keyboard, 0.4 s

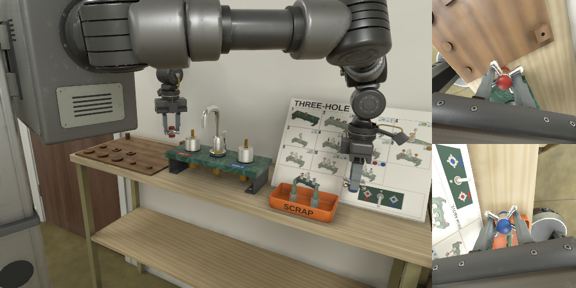R 362 339 727, 1 100 0, -35 0 -94, 33. L -161 318 1116, 0 100 0, 95 0 33, 33. Base. Camera 434, 0 31 95, 100 -1 0

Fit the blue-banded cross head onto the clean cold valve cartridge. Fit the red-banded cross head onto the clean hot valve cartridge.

R> a82 r32 w62 q11 x33 L> d40 r57 s42 e2 x10
